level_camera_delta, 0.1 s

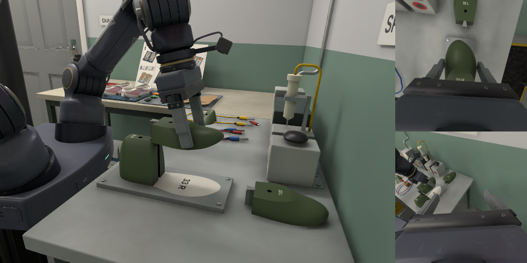R -146 -25 162, 79 54 29, 33 3 -94, 110. L -2 171 457, 24 97 -8, -28 -1 -96, 79. Camera 301, 1 34 94, 100 -3 0

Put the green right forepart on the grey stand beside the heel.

R500500500 L500504500500500500486
